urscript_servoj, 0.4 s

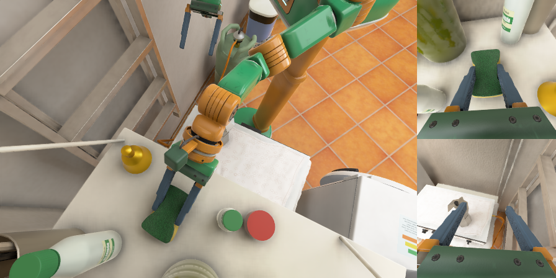R joints 49 39 -59 129 -134 59 25, 390 32 370, 47 68 -56, 82 -58 -1, 80. L joints 75 9 40 48 139 61 2, 578 462 428, 60 52 -61, 66 -75 1, 41. Torso joints 945. Camera 514 492 849, -13 -33 -94, -95 32 2
servoj([0.8604, 0.6874, -1.0265, 2.2549, -2.3458, 1.0220, 0.4342]) # right
rq_move(0) # right
servoj([1.3015, 0.1654, 0.7035, 0.8370, 2.4210, 1.0565, 0.0433]) # left
rq_move(123) # left
set_torso([0.945])

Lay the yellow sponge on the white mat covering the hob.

servoj([1.2292, 0.2644, 0.4335, 0.8451, 2.6514, 1.1252, 0.1532]) # left
rq_move(128) # left
